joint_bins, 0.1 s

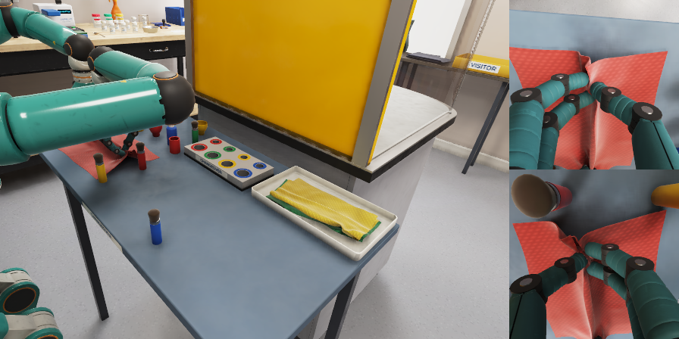R joints 117 51 -73 116 96 -91 -87, 420 -44 44, 0 -1 -100, -100 1 0, 0, tips 0 -16 144, 12 -2 146, -12 -1 144. L joints 124 68 -85 122 -79 81 79, 430 132 46, -1 0 -100, 100 -1 -1, 0, tips 0 4 145, 12 -14 145, -12 -6 147. Torso joints 343. Base. Camera 82 -841 470, 65 57 -50, 69 -72 7

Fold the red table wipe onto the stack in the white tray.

129 128 129 127 130 127 128 0 128 128 128 128 128 128 128 128 128 129 129 129 128 130 130 127 0 128 127 127 128 128 128 128 128 128 128 128 128 128
